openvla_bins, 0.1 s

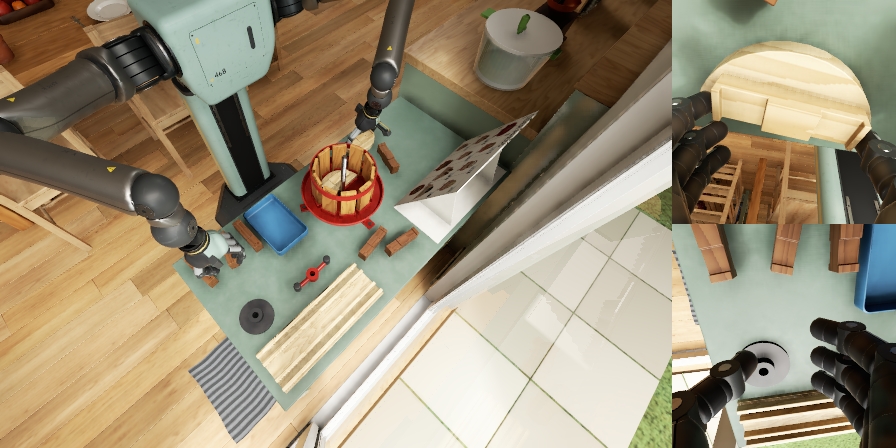R -285 97 783, 6 39 92, 72 -66 23, 40, tips 0 -30 145, 23 28 147, 0 28 147, -23 28 146. L 87 -339 1159, -20 22 96, -66 69 -29, 96, tips 0 63 145, 23 -57 146, 0 -51 146, -23 -49 146. Base. Camera 912, 2 -45 -89

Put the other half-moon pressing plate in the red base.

128 128 128 128 128 128 80 128 128 128 128 128 128 128 128 128 128 128 128 128 128 128 128 128 128 192 128 124 130 128 129 128 128 129 129 128 129 129 128 128 128
